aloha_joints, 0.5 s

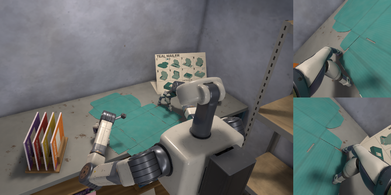R joints 53 14 11 46 12 -72 -25, 730 -389 860, -9 -1 -100, 99 10 -9, 96, tips 15 -12 123, 23 106 124, 6 108 125, -10 40 67, -22 39 59. L joints 43 19 -41 88 23 -84 37, 631 121 860, -10 0 -100, -100 1 10, 96, tips 15 12 123, 23 -106 124, 6 -108 125, -10 -40 66, -21 -39 59. Torso joints 701. Base. Camera -474 625 1923, 69 -49 -54, -53 -84 8
[0.752, 0.337, -0.724, 1.528, 0.395, -1.464, 0.650, 1.00, 0.015, 0.012, 0.123, 0.023, -0.106, 0.124, 0.006, -0.108, 0.125, -0.010, -0.040, 0.066, -0.021, -0.039, 0.059, 0.933, 0.250, 0.197, 0.805, 0.215, -1.259, -0.438, 1.00, 0.015, -0.012, 0.123, 0.023, 0.106, 0.124, 0.006, 0.108, 0.125, -0.010, 0.040, 0.067, -0.022, 0.039, 0.059, 0.701, 0.000, 0.000, 0.000]

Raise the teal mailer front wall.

[0.776, 0.343, -0.724, 1.465, 0.461, -1.409, 0.537, 1.00, 0.015, 0.012, 0.123, 0.023, -0.106, 0.124, 0.007, -0.106, 0.126, -0.010, -0.040, 0.066, -0.021, -0.039, 0.059, 0.752, 0.262, 0.237, 1.114, 0.252, -1.408, -0.426, 1.00, 0.015, -0.012, 0.123, 0.023, 0.106, 0.124, 0.006, 0.105, 0.126, -0.010, 0.040, 0.067, -0.021, 0.039, 0.059, 0.701, 0.000, 0.000, 0.000]
